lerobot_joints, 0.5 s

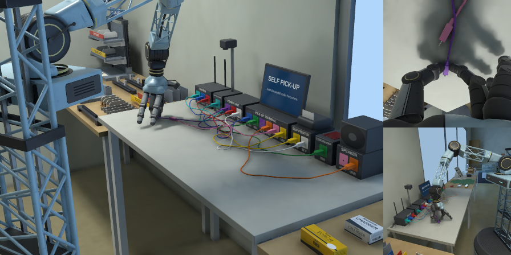R joints 19 69 41 95 -60 41 -143, 740 132 24, -1 6 -100, -97 -26 -1, 7, tips 0 -17 175, 30 117 163, 0 13 177, -30 114 166. Torso joints 633. Base. Camera -932 -1194 705, 78 53 -33, 55 -83 -4
{"j1.pos": 19.4, "j2.pos": 68.7, "j3.pos": 41.4, "j4.pos": 95.1, "j5.pos": -60.3, "j6.pos": 40.8, "j7.pos": -143.3, "grip.pos": 5, "thumb_x.pos": 0.0, "thumb_y.pos": -17.2, "thumb_z.pos": 174.8, "index_x.pos": 30.3, "index_y.pos": 117.2, "index_z.pos": 163.3, "middle_x.pos": 0.0, "middle_y.pos": 13.1, "middle_z.pos": 176.9, "ring_x.pos": -30.3, "ring_y.pos": 113.9, "ring_z.pos": 165.8, "t1.pos": 632.6, "forward.pos": 0.0, "left.pos": 0.0, "turn_left.pos": 0.0}

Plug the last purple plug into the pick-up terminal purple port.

{"j1.pos": 20.8, "j2.pos": 65.4, "j3.pos": 43.5, "j4.pos": 96.6, "j5.pos": -57.8, "j6.pos": 43.0, "j7.pos": -144.5, "grip.pos": 0, "thumb_x.pos": 0.0, "thumb_y.pos": -2.2, "thumb_z.pos": 168.8, "index_x.pos": 30.3, "index_y.pos": 102.0, "index_z.pos": 173.5, "middle_x.pos": 0.0, "middle_y.pos": -10.3, "middle_z.pos": 165.6, "ring_x.pos": -30.3, "ring_y.pos": 103.0, "ring_z.pos": 172.6, "t1.pos": 632.8, "forward.pos": 0.3, "left.pos": 0.0, "turn_left.pos": 0.0}
